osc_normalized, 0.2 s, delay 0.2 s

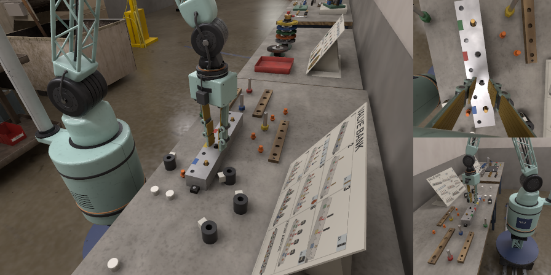R 115 -459 75, 0 0 -100, -26 -97 0, 38. Base. Camera -501 -730 582, 73 36 -59, 40 -92 -7

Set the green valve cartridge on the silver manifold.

[0.095, 0.069, 0.151, 0.001, -0.001, 0.122, 0.57, 0.000, 0.000, 0.000]
